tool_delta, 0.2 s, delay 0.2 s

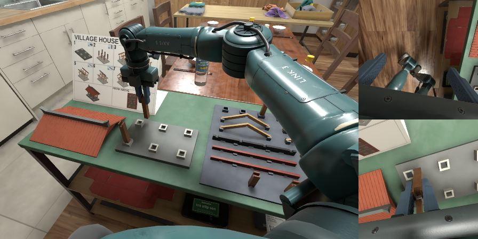R -125 363 493, 0 100 -1, 95 0 -33, 15. L -447 221 124, -1 100 0, 48 0 88, 110. Base. Head -26 43. Camera 499, 0 68 73, 100 0 0

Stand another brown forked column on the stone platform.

R484470510501501494485 L500500500 B500500500
